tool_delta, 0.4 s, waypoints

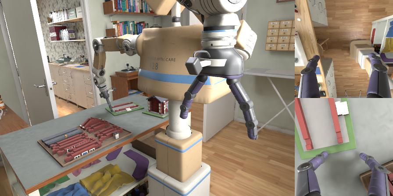R -304 519 1450, 23 97 7, 29 0 -96, 84, tips 0 -51 146, 0 50 146. L 127 176 382, 0 100 0, -71 0 71, 126, tips 0 75 146, 0 -74 147. Base. Camera 575, -2 30 95, 100 5 0

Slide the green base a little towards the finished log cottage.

R567466512487486575501t500500500i500500500 L500500500500500500500 B500500500
